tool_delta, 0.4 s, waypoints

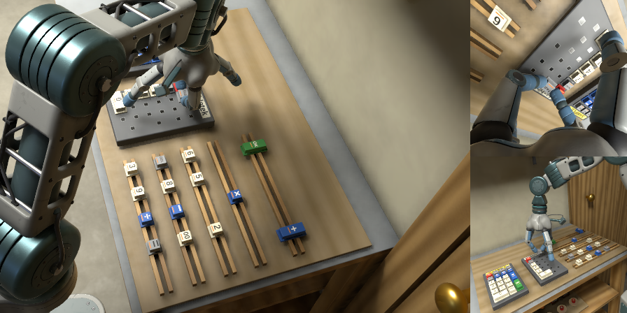R -21 785 699, -7 98 18, -33 -19 93, 14, tips 0 -17 157, 107 0 150, 0 16 157, -107 0 151. Camera 865, 8 82 57, 100 -10 0

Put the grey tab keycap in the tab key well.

R491516517499499500486t500502499i500500500m500495498r500500499
